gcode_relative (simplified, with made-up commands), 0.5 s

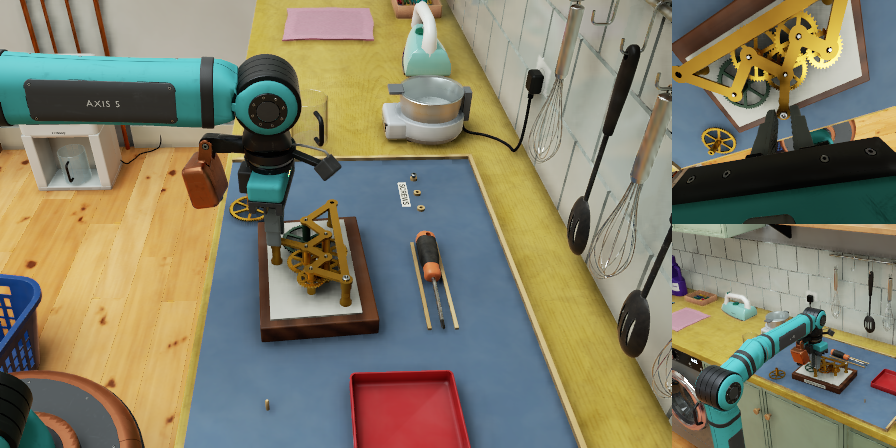R 595 42 104, 0 1 -100, -13 -99 -1, 18. Camera 654 -713 694, 3 79 -61, 100 -4 1

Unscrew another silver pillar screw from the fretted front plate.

G91 G1 X0.0 Y0.2 Z0.0 A-0.5 B0.0 C-23.3 S18.0
